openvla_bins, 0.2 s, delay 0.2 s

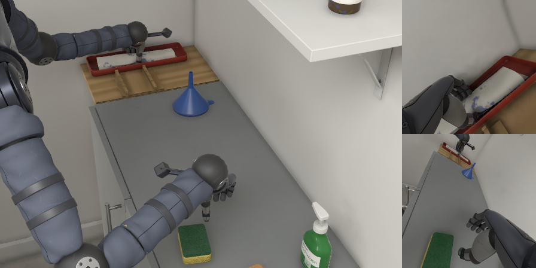R 19 165 1384, -1 79 61, 17 -60 78, 50, tips 15 14 125, 21 80 126, 4 79 126, -13 79 122, -28 82 109. L -220 -269 2083, -6 64 77, 20 76 -61, 43, tips 15 -18 125, 21 -76 125, 4 -75 125, -13 -75 122, -27 -78 109. Base. Camera 1067, 1 -80 -60

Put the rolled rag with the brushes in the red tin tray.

128 128 128 128 128 128 133 128 128 128 128 128 128 128 128 128 128 128 128 128 128 128 129 123 122 124 129 127 113 128 128 128 128 128 128 128 128 128 128 128 128 128 128 128 128 128 128
